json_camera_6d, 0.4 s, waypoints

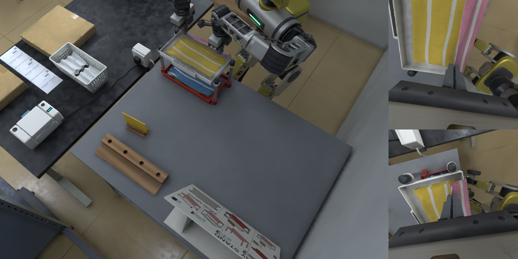R -43 -445 1353, 6 38 92, 59 -76 28, 2. L 112 -342 1299, 6 38 92, 60 -75 27, 3. Base. Camera 1236, -1 -45 -89
{"right": {"position": [-0.043, -0.445, 1.353], "rotation": [-0.803, -0.530, 0.271, 0.593, -0.756, 0.277], "gripper": 0.002}, "left": {"position": [0.112, -0.342, 1.299], "rotation": [-0.801, -0.534, 0.272, 0.596, -0.754, 0.274], "gripper": 0.003}, "base": [0.000, 0.000, 0.000]}

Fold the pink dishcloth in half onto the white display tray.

{"right": {"position": [-0.058, -0.424, 1.352], "rotation": [-0.802, -0.533, 0.269, 0.591, -0.774, 0.228], "gripper": 0.000}, "left": {"position": [0.098, -0.320, 1.299], "rotation": [-0.801, -0.532, 0.275, 0.591, -0.775, 0.221], "gripper": 0.005}, "base": [0.000, 0.000, 0.000]}
